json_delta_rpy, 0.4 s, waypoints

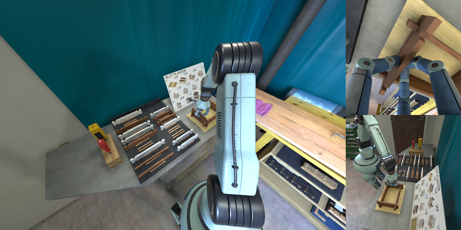R 381 -335 78, 0 0 -100, 3 -100 0, 3, tips 0 -13 144, 5 6 141, -6 6 141. Base. Head -36 47. Camera 36 163 691, 55 -40 -73, -59 -81 0

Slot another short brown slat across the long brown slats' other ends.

{"arm": {"position": {"x": 0.0, "y": 0.0, "z": -6.5}, "rotation": {"roll": 0.3, "pitch": -0.2, "yaw": -0.7}, "grip": 0.13, "thumb": {"thumb_x": 0.0, "thumb_y": 23.3, "thumb_z": -15.2}, "index": {"index_x": -24.0, "index_y": -16.1, "index_z": -22.0}, "middle": {"middle_x": 23.1, "middle_y": -15.4, "middle_z": -21.3}}, "base": {"forward": 0.1, "left": 0.1, "turn_left": 0.0}}
